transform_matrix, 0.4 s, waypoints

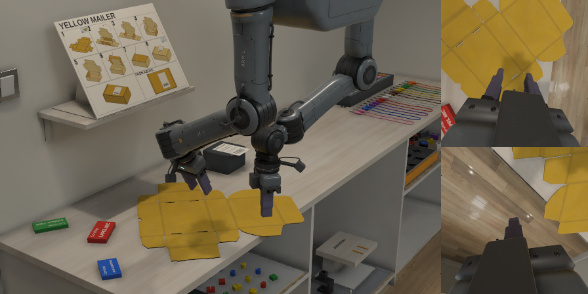R 98 76 137, 0 0 -100, 80 -60 0, 0. L 341 74 142, 0 -47 -88, -100 0 0, 47. Base. Camera -916 1458 969, 61 -71 -35, -76 -65 -1
right matrix: 0.598 0.802 0.001 0.098 0.802 -0.598 -0.001 0.076 -0.001 0.001 -1.000 0.137; gripper: 0.000
left matrix: 0.000 -1.000 0.003 0.341 -0.884 -0.001 -0.468 0.074 0.468 -0.003 -0.884 0.142; gripper: 0.047
base: 0.000 0.000 0.000

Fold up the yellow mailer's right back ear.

right matrix: 0.598 0.802 0.000 0.098 0.802 -0.598 -0.001 0.076 -0.001 0.001 -1.000 0.137
left matrix: 0.000 -1.000 0.002 0.342 -0.884 -0.001 -0.468 0.075 0.468 -0.002 -0.884 0.143
base: 0.094 0.017 -0.056
